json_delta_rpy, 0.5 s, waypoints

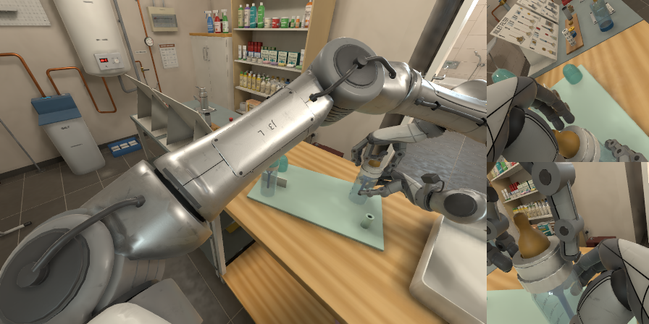R 723 62 79, -13 80 -58, 99 17 2, 47, tips 13 18 134, 25 82 135, 7 83 135, -11 79 131. L 723 65 164, 0 0 -100, 18 -98 0, 58, tips 13 -13 134, 26 -88 135, 7 -88 135, -11 -44 71. Base. Camera 123 56 500, 61 54 -58, 66 -75 0

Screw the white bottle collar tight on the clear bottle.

{"right": {"position": {"x": -0.1, "y": -0.2, "z": -2.0}, "rotation": {"roll": 0.0, "pitch": -0.1, "yaw": 0.0}, "grip": 0.31, "thumb": {"thumb_x": 3.0, "thumb_y": 37.0, "thumb_z": -10.0}, "index": {"index_x": -1.9, "index_y": -19.1, "index_z": -4.8}, "middle": {"middle_x": -0.4, "middle_y": -12.0, "middle_z": -3.0}, "ring": {"ring_x": 0.7, "ring_y": -4.9, "ring_z": -0.5}}, "left": {"position": {"x": 0.3, "y": -0.7, "z": -0.3}, "rotation": {"roll": 0.2, "pitch": 0.1, "yaw": -2.4}, "grip": 0.46, "thumb": {"thumb_x": 1.0, "thumb_y": -7.1, "thumb_z": 0.0}, "index": {"index_x": -0.6, "index_y": 7.7, "index_z": 0.0}, "middle": {"middle_x": 0.0, "middle_y": 6.6, "middle_z": 0.0}, "ring": {"ring_x": 0.0, "ring_y": -0.1, "ring_z": -0.6}}, "base": {"forward": 0.0, "left": -0.1, "turn_left": 0.0}}
